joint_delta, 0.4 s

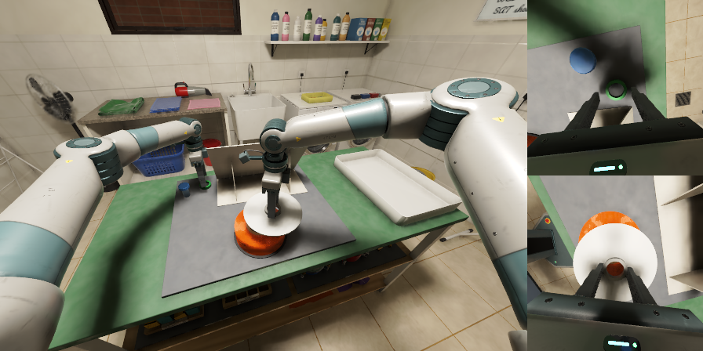R joints 107 13 -108 101 -76 74 1, 554 11 144, 0 -1 -100, 99 -13 0, 55. L joints 90 32 -100 53 -84 81 -51, 781 351 59, 0 0 -100, 95 32 0, 75. Torso joints 700. Base. Camera 144 9 598, 79 7 -61, 9 -100 0

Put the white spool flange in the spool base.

R484450501484489486536490 L500500500501500500501500 B500500500
